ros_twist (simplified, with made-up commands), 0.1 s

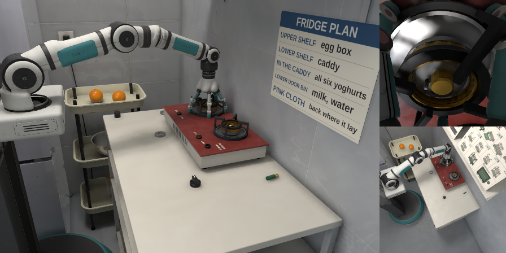R 783 153 84, 0 0 -100, 32 -95 0, 158, tips 0 -88 147, 82 -26 147, 50 69 147, -52 71 147, -85 -27 147. Base. Camera 236 -1107 626, 31 85 -42, 94 -34 2

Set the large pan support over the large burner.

twist: {linear: {x: -0.002, y: -0.002, z: -0.009}, angular: {x: 0.00, y: 0.00, z: 0.00}}
gripper: {position: 0.143}
thumb: {thumb_x: 0.000, thumb_y: -0.123, thumb_z: -0.012}
index: {index_x: 0.293, index_y: -0.089, index_z: -0.021}
middle: {middle_x: 0.113, middle_y: 0.142, middle_z: 0.005}
ring: {ring_x: -0.094, ring_y: 0.137, ring_z: -0.010}
little: {little_x: -0.253, little_y: -0.094, little_z: -0.024}
cmd_vel: {linear: {x: 0.000, y: 0.000}, angular: {z: 0.00}}
